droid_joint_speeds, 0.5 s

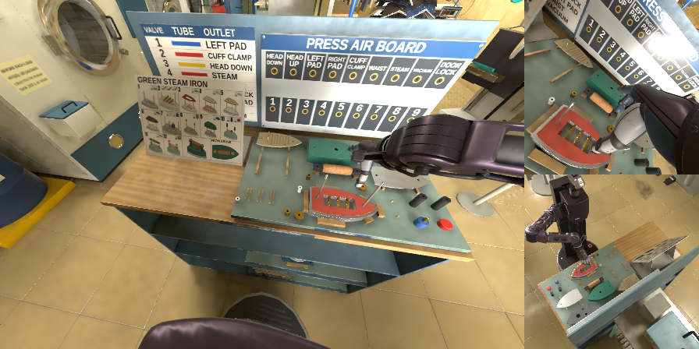R joints 124 52 -118 129 -114 64 -101, 464 -138 188, 3 1 -100, 100 8 3, 78, tips 13 -2 104, 20 110 92, 4 66 96, -10 60 89, -21 53 78. Torso joints 729. Base. Head 14 50. Camera 126 17 516, 63 16 -76, 25 -97 0

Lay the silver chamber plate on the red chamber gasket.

[0.05, 0.13, 0.02, -0.23, 0.19, -0.07, -0.40, 0.00, 0.000, 0.000, 0.000, -0.001, 0.002, -0.002, 0.000, 0.041, 0.002, 0.000, 0.037, 0.006, -0.006, 0.031, 0.004, 0.000, 0.000, 0.000, 0.000, 0.00, 0.00]
